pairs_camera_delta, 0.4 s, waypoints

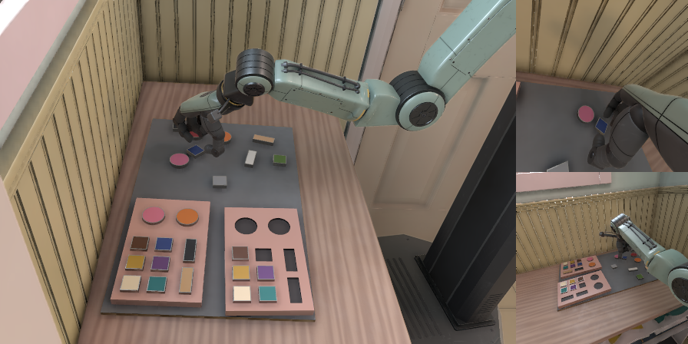R -132 -56 1054, -8 76 65, -78 -45 44, 24, tips 23 27 129, 22 86 130, 8 52 89, -13 48 80. Camera 706, 9 -75 -65

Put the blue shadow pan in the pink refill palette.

position x=-15 y=-8 z=+25 rotation rx=+0.2 ry=+2.1 rz=+2.7 grip=+1 thumb thumb_x=+0 thumb_y=+0 thumb_z=+0 index index_x=+0 index_y=+0 index_z=+0 middle middle_x=+0 middle_y=+0 middle_z=+0 ring ring_x=+0 ring_y=+0 ring_z=+0
